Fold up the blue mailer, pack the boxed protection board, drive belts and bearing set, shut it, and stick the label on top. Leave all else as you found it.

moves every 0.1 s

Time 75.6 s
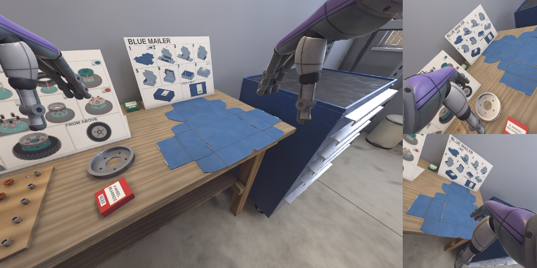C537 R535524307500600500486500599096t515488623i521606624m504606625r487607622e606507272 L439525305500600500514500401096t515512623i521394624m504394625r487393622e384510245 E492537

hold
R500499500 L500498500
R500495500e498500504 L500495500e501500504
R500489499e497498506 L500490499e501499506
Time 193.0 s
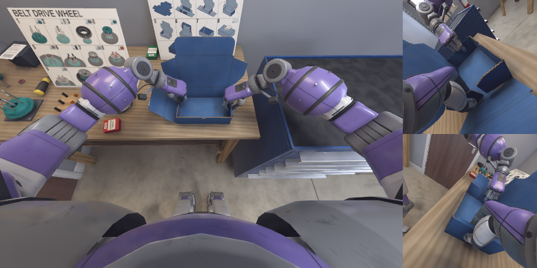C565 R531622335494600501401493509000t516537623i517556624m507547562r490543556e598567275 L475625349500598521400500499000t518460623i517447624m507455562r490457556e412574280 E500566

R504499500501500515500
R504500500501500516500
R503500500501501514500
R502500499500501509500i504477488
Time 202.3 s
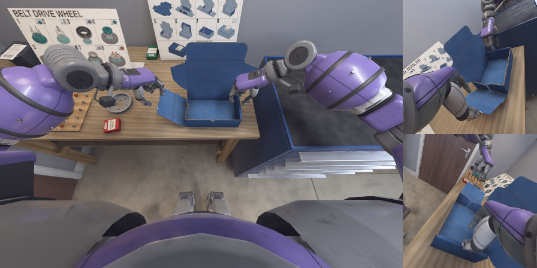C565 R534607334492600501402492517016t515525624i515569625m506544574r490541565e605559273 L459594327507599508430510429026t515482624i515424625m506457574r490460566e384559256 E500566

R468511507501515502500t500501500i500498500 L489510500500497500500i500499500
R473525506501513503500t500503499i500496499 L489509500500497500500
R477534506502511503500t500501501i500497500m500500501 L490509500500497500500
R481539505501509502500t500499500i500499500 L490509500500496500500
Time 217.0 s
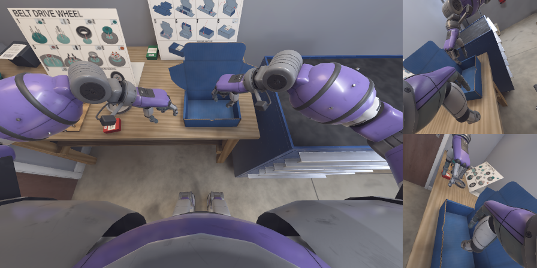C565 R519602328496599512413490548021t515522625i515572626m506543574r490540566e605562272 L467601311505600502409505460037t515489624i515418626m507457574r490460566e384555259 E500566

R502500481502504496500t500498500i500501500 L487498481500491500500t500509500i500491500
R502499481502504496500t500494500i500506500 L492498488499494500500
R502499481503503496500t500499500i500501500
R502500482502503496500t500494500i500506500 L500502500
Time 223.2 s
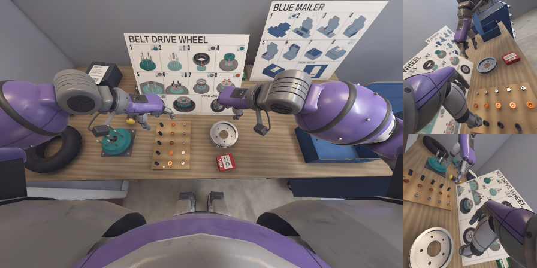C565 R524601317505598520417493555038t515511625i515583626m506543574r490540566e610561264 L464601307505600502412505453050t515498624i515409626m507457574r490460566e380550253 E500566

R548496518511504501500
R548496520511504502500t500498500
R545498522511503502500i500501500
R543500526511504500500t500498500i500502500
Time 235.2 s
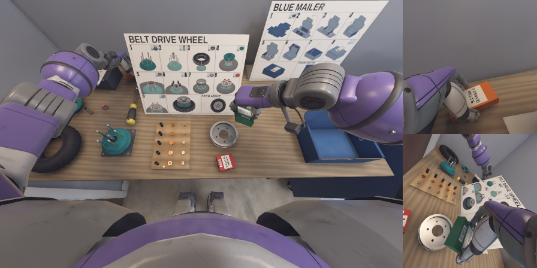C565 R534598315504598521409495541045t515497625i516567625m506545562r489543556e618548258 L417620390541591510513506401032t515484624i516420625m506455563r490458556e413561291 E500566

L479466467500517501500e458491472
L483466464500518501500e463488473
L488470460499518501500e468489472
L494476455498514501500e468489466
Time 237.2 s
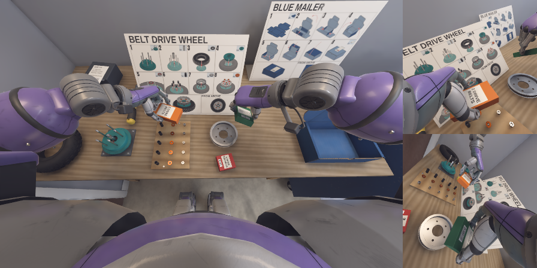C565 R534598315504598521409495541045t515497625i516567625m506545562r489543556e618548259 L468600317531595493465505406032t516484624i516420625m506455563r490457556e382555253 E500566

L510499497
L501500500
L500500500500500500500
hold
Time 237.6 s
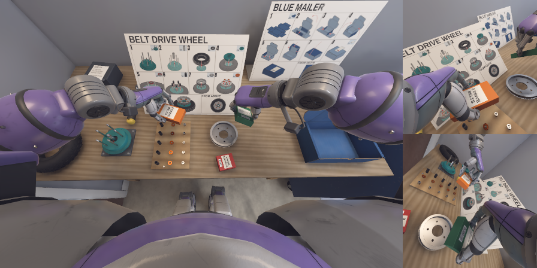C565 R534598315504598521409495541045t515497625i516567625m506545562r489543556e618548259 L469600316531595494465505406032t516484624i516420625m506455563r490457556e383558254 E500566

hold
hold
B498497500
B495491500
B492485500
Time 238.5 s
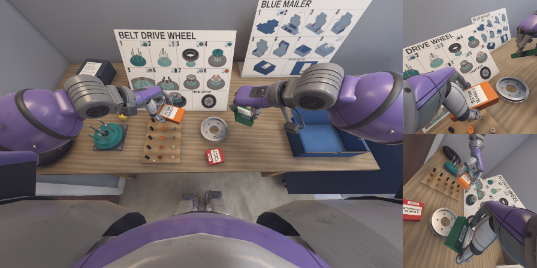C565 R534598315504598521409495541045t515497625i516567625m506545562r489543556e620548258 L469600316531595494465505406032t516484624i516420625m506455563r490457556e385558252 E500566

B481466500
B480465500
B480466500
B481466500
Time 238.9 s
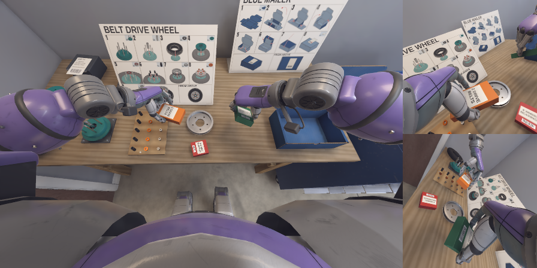C565 R534598315504598521409495541045t515497625i516567625m506545562r489543556e618548259 L469600316531595494465505406032t516484624i516420625m506455563r490457556e383558253 E500566

B482468500
B483470500
B485474500
B488479500
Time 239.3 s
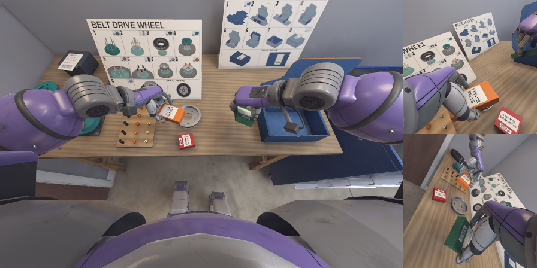C565 R533598315504598521409495541045t515497625i516567625m506545562r489543556e617548259 L469600317531595494465505406032t516484624i516420625m506455563r490457556e382558254 E500566

B491484500
B495490500
B498495500
B499498500
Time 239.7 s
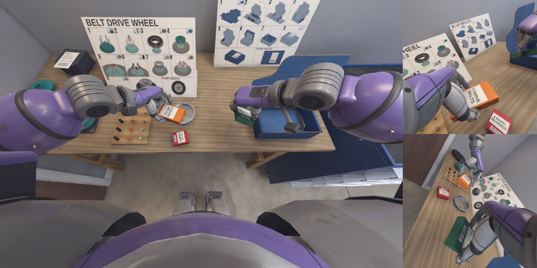C565 R533598315504598521409495541045t515497625i516567625m506545562r489543556e617548259 L469600316531595494465505406032t516484624i516420625m506455563r490457556e383558254 E500566

B500496500
B500492500
B499488500
B498484501
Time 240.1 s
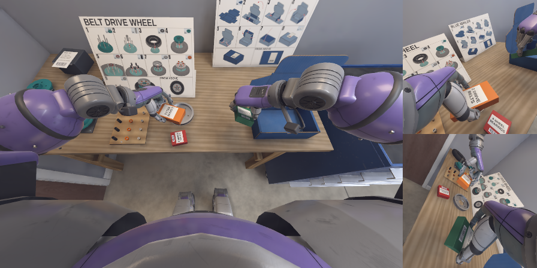C565 R534598315504598521409495541045t515497625i516567625m506545562r489543556e618548258 L469600316531595494465505406032t516484624i516420625m506455563r490457556e383558253 E500566

B498481501
B499478500
B499476500
B498473501
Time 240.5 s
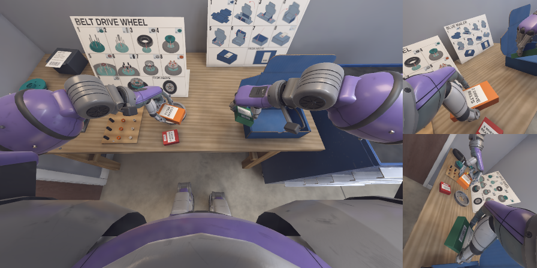C565 R534598315504598521409495541045t515497625i516567625m506545562r489543556e618548259 L469600316531595494465505406032t516484624i516420625m506455563r490457556e383558253 E500566

B497470501
B497468501
B498467500
B498465500
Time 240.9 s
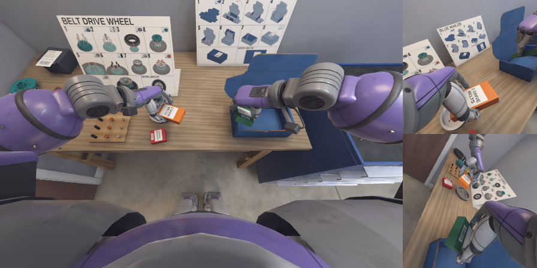C565 R534598315504598521409495541045t515497625i516567625m506545562r489543556e618548259 L469600317531595494465505406032t516484624i516420625m506455563r490457556e383558254 E500566

B498463501
B497462501
B497462501
B497462501
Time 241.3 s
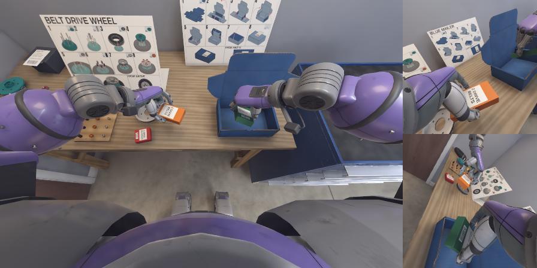C565 R534598315504598521409495541045t515497625i516567625m506545562r489543556e620548259 L469600316531595494465505406032t516484624i516420625m506455563r490457556e385558253 E500566

B498461501
B498463501
B497463501
B497464501
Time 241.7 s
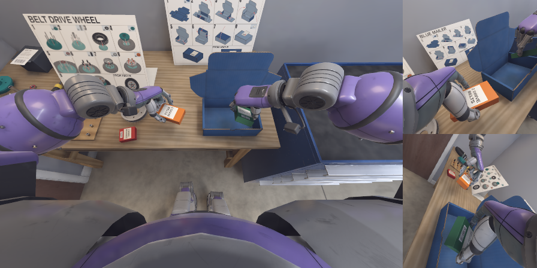C565 R534598315504598521409495541045t515497625i516567625m506545562r489543556e620548258 L469600316531595494465505406032t516484624i516420625m506455563r490457556e385558253 E500566

B498466500
B498468500
B498470501
B498473501
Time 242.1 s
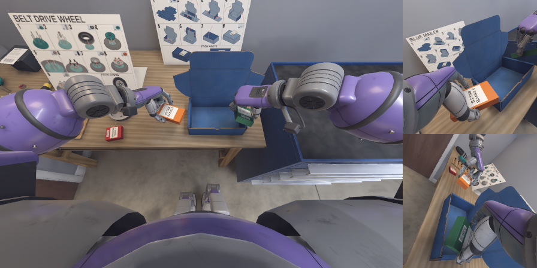C565 R534598315504598521409495541045t515497625i516567625m506545562r489543556e617548258 L469600316531595494465505406032t516484624i516420625m506455563r490457556e383558253 E500566

B498474501
B498477500
B499481500
B499484500
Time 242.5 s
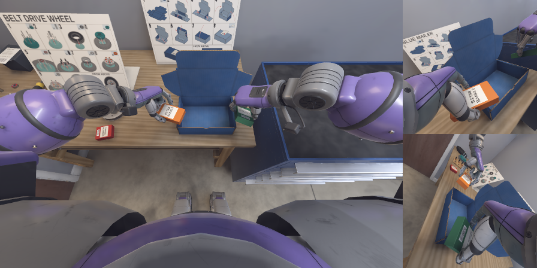C565 R533598315504598521409495541045t515497625i516567625m506545562r489543556e617548259 L469600316531595494465505406032t516484624i516420625m506455563r490457556e383558254 E500566

B499487501
B499491500
B500495500
hold
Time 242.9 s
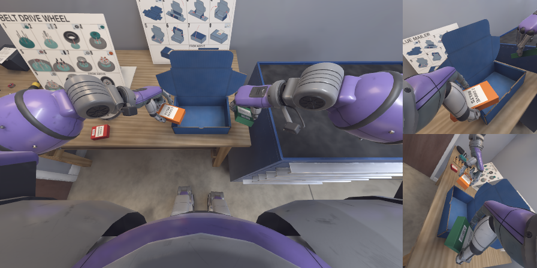C565 R533598315504598521409495541045t515497625i516567625m506545562r489543556e617548259 L469600316531595494465505406032t516484624i516420625m506455563r490457556e382558254 E500566

hold
hold
hold
hold
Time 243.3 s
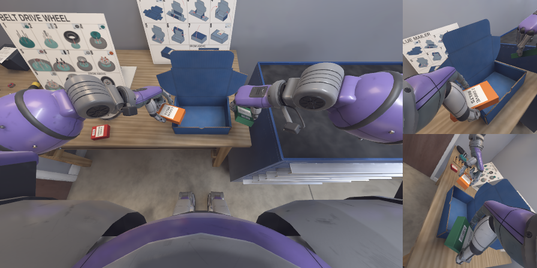C565 R534598315504598521409495541045t515497625i516567625m506545562r489543556e618548259 L469600316531595494465505406032t516484624i516420625m506455563r490457556e383558254 E500566

hold
hold
R486502506505496496500
R473505511510492492500
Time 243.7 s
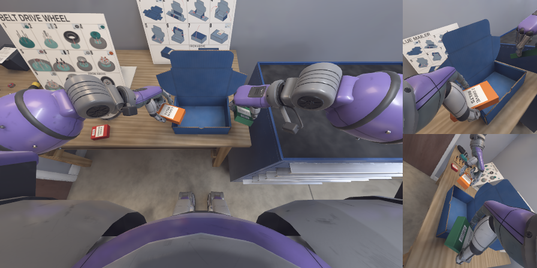C565 R533598316505597522409496541045t515496625i516567625m506545562r489543556e616550261 L469600316531595494465505406032t516484624i516420625m506455563r490457556e383558254 E500566

R468507514512491491500
R469506514512492491500
R469507513512491491500
R471508512512491491500
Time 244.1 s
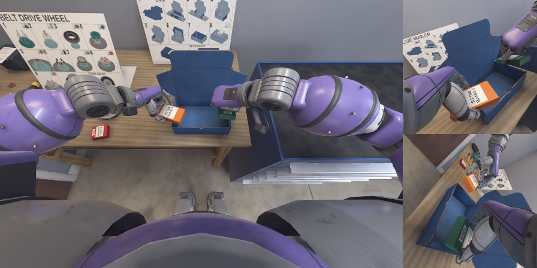C565 R518602323515590542403504526045t515497625i516567625m506545562r489543556e604562273 L469600316531595494465505406032t516484624i516420625m506455563r490457556e383558253 E500566

R474512511511492492500
R478518510510493493500
R486526508507496496500
R491532507
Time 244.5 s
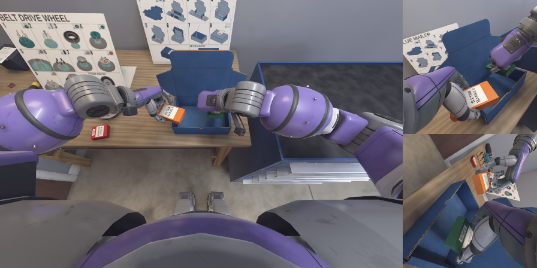C565 R509610328519581556402511517045t515497625i516568625m506545562r489543556e594569277 L469600316531595494465505406032t516484624i516420625m506455563r490457556e383558253 E500566

R496535505502500500500
R498535503502500500500
R500527502503500500500 Lt500485498
R500519501
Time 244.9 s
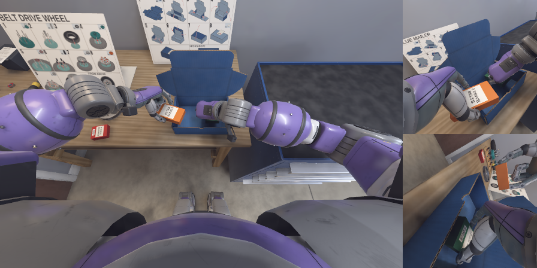C565 R507623330519579558402510518045t515497625i516568625m506545562r489543556e591575274 L469600316531595494465505406032t516484624i516420625m506455563r490457556e383558253 E500566

R500515500502500500500
R500513500502500500500t500509501i501491498
R500509500t500503500i500497499
Rt500499500i500501500
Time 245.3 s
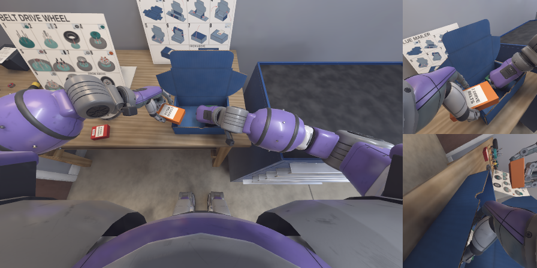C565 R507629331519578560402510518045t515496625i516568625m506545562r489543556e590578272 L469600316531595494465505406032t515484624i516420625m506455563r490457556e383558253 E500566

Rt500499500i500501500
Rt500499500i500502500
Rt500498500i500502500
Rt500495499i500507500m500499502r500499502
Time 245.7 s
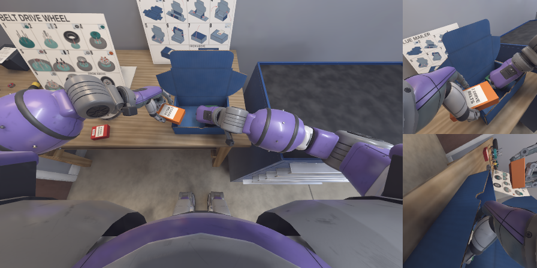C565 R507629331519578560402510518049t515493624i516570625m506545562r489543556e590578272 L469600316531595494465505406032t515484624i516420625m506455563r490457556e383558253 E500566

Rt500495499i500513500m500499506r500499505
Ri500518500r501497506
Rt500499500i500516500m500500506r501498506
Rt500501500m500500506r501499505
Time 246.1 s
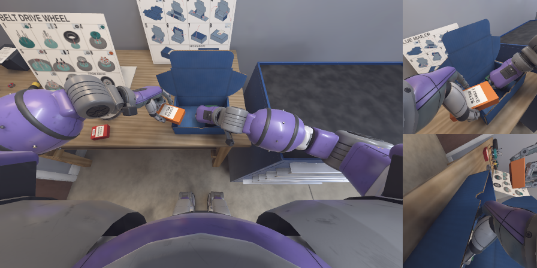C565 R507629331519578560402510518064t515489623i515590625m506544570r490540563e590578272 L469600316531595494465505406032t515484624i516420625m506455563r490457556e383558253 E500566

Rt500503501m500499505
Rt500504501i500501500r500500502
Rt500504501
Rt500504500m500500501
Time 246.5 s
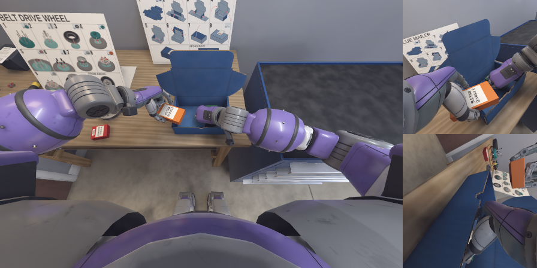C565 R507629331519578560402510518060t515493624i515592625m506543574r490540566e590578272 L469600316531595494465505406032t515484624i516420625m506455563r490457556e383558253 E500566

Rt500504500
Ri500501500
Rt500502500
R500500500 Lt502485498
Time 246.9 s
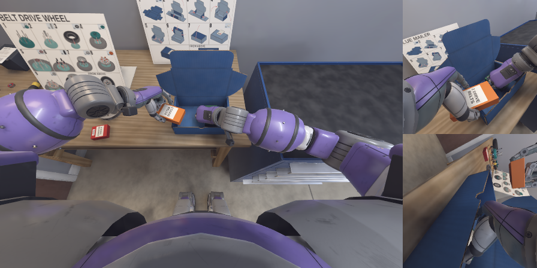C565 R507629331519578560402510518056t515497624i515592625m506543574r490540566e590578272 L469600316531595494465505406032t515484624i516420625m506455563r490457556e383558254 E500566

R500492500499500501500t500502500e503494505
R500477500495501501500t500505501i500495501m500500499
R502463499491502503500t500509501i500491501m500500497r500500497
R504457496488504506500t500511501i501489500
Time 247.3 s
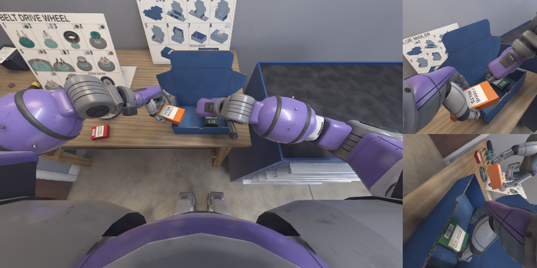C565 R508620330517582555402508519049t516501625i515588626m506543573r490540565e593573275 L469600316531595494465505406032t516484624i516420625m506455563r490457556e383558253 E500566

R507456492487506509500t500498499i500504499m500500501r500500501
R511459489486507510500t500496499
R518468485485507509500t499496499 L506500502500497500500
R525479482485508509500 L517501508500491500500
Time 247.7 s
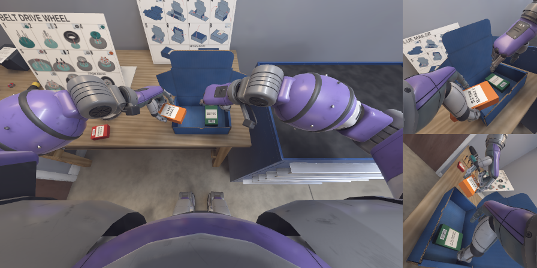C565 R514602323509594532404499529051t515502624i515591625m506543574r490540566e600564276 L471600317531595495469505405032t516484624i516420625m506455563r490457556e384559254 E500566

R533487479485509509500 L526502513500487500500
R537493477485509508500 L530502514500485500500
R538496475485509508500t500501500i500499500 L529504513500485500500
R538496475486509508500 L525510513501487500500
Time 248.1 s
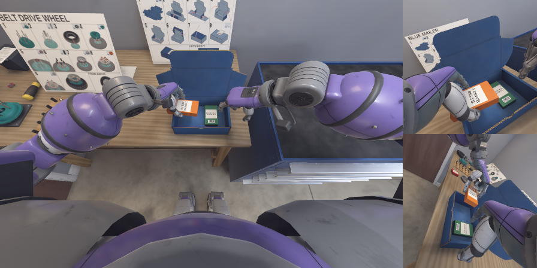C565 R529599312499599510410495542050t515502624i515591625m506543574r490540566e614553263 L483602324532595501490505401032t516484624i516420625m506455563r490457556e398574262 E500566

R531497480488507506500 L520517512501490501500
R516499490 L514525510500493501500
R504500498498501501500 L508524507500496500500
L503512503
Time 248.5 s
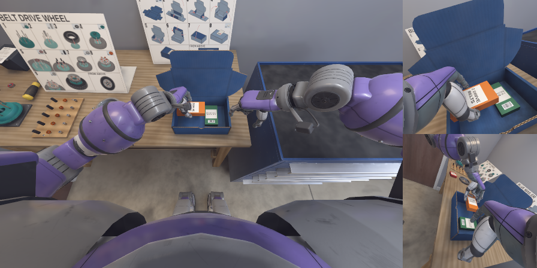C565 R535598308495600503412494547049t515503624i515591625m506543574r490540566e620545254 L488611327532595504499505400032t516484624i516420625m506455563r490457556e408583263 E500566

hold
hold
hold
L499512500500500502500
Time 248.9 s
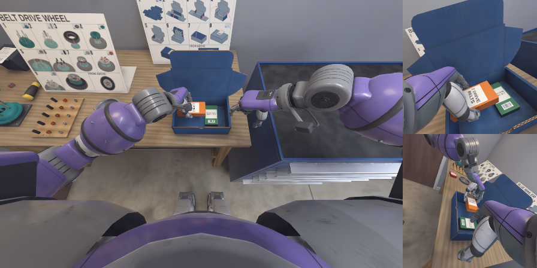C565 R535599308495600503412494547049t515503624i515591625m506543574r490540566e620545254 L488612328531595505499506400032t516484624i516420625m506455563r490457556e408583263 E500566

L499524500500500503500
L500527500500500503500e503504496
L500524500500500503500
L500519500500500503500
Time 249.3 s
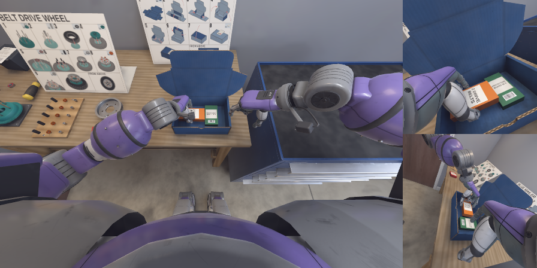C565 R535599308495600503412494547049t515503624i515591625m506543574r490540566e620545254 L488623327526596504499505400032t516484624i516420625m506455563r490457556e410585261 E500566

L500516500
L500513500
L500512499500500501500t501489498i500510499
L500508500t500496500i500503500
